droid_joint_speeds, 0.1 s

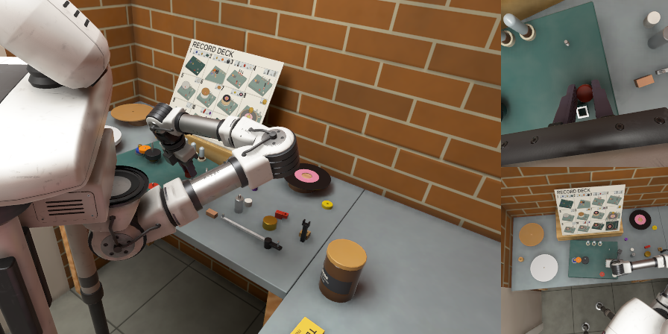R joints -3 110 -81 134 -93 88 104, 409 372 99, 34 23 -91, 57 -82 0, 23. Torso joints 622. Base. Camera 340 -595 719, 23 82 -52, 97 -22 8

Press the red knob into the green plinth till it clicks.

[-0.46, -0.19, 0.18, 0.23, -0.02, 0.20, 0.04, 1.00, 0.001, 0.000, 0.000, 0.00]
